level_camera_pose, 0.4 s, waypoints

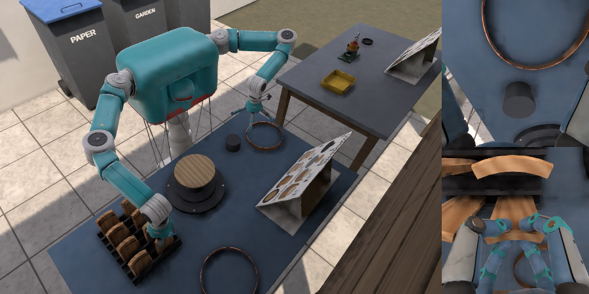R -194 921 382, -7 100 6, 100 7 0, 14, tips 0 -15 121, 16 0 121, 0 13 121, -14 0 121. L 166 942 987, 1 100 -1, 98 -1 -22, 126, tips 0 105 99, 104 0 100, 0 -104 100, -104 0 100. Base. Camera 1067, 1 76 65, 100 -1 0
R451730345493600506600507500014t500500500i500500500m500500500r500500500 L542736497501600499598499478126t500500500i500500500m500500500r500500500 B500500500

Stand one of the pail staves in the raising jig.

R451729345492600506600508501000t500518488i472500480m500476482r525500481 L541735497501600500598499479126i501500499m500498498r498500498
